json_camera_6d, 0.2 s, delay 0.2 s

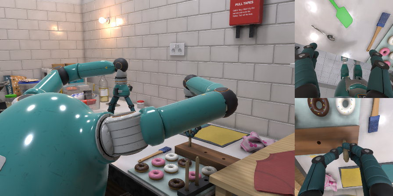R 196 161 1153, 3 96 26, -64 -19 75, 0, tips 0 -9 145, 12 4 145, -12 6 146. L -122 78 1239, 2 98 19, 82 9 -56, 126, tips 0 75 145, 12 -74 147, -12 -74 147. Base. Camera 1246, -2 -98 -19
{"right": {"position": [0.196, 0.161, 1.153], "rotation": [-0.771, 0.186, -0.609, -0.636, -0.187, 0.749], "gripper": 0.000, "thumb": [0.000, -0.009, 0.145], "index": [0.012, 0.004, 0.145], "middle": [-0.012, 0.006, 0.146]}, "left": {"position": [-0.122, 0.078, 1.239], "rotation": [0.568, -0.163, 0.807, 0.823, 0.092, -0.560], "gripper": 0.126, "thumb": [0.000, 0.075, 0.145], "index": [0.012, -0.074, 0.147], "middle": [-0.012, -0.074, 0.147]}, "base": [0.000, 0.000, 0.000]}

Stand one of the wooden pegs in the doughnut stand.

{"right": {"position": [0.195, 0.167, 1.154], "rotation": [-0.771, 0.185, -0.609, -0.636, -0.186, 0.749], "gripper": 0.000, "thumb": [0.000, -0.004, 0.142], "index": [0.012, 0.002, 0.144], "middle": [-0.012, 0.001, 0.144]}, "left": {"position": [-0.122, 0.078, 1.239], "rotation": [0.568, -0.163, 0.807, 0.823, 0.092, -0.560], "gripper": 0.126, "thumb": [0.000, 0.075, 0.145], "index": [0.012, -0.074, 0.147], "middle": [-0.012, -0.074, 0.147]}, "base": [0.000, 0.000, 0.000]}
